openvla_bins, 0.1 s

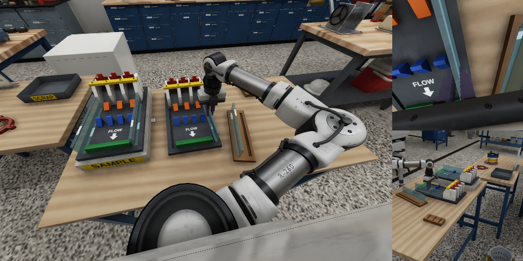R 64 -83 621, 0 65 76, 98 -14 12, 10. Base. Head -10 52. Camera 509, 0 -62 -78

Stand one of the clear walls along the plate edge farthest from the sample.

128 129 129 130 128 128 1 128 128 128 128 128
